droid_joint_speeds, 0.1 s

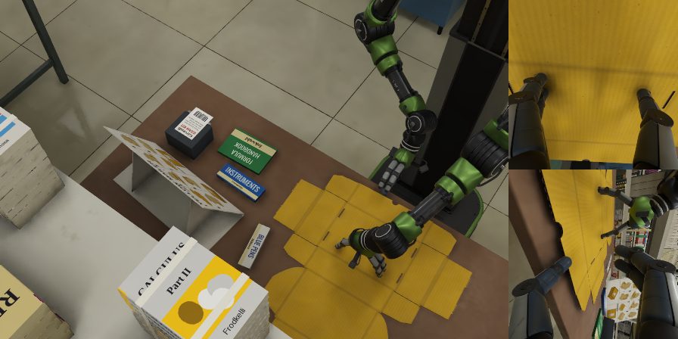R joints -62 -26 101 -29 -62 70, 352 -45 56, 94 5 -34, 34 3 94, 62, tips 0 -41 145, 12 39 146, -12 39 146. L joints -15 27 49 41 -69 96, 583 14 17, -4 1 -100, 5 -100 -1, 126, tips 0 75 146, 12 -73 147, -12 -74 147. Torso joints 734. Base. Camera 1324 248 1730, -40 -34 -85, -61 79 -3

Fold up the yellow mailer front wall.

[0.04, 0.00, 0.03, 0.02, 0.00, -0.05, 0.63, 0.000, 0.000, 0.000, 0.000, 0.000, 0.000, 0.000, 0.000, 0.000, 0.00, 0.00, 0.00, 0.00, 0.00, 0.00, 0.08, 0.000, 0.000, 0.000, 0.000, 0.000, 0.000, 0.000, 0.000, 0.000, 0.000, 0.000, 0.000, 0.00]
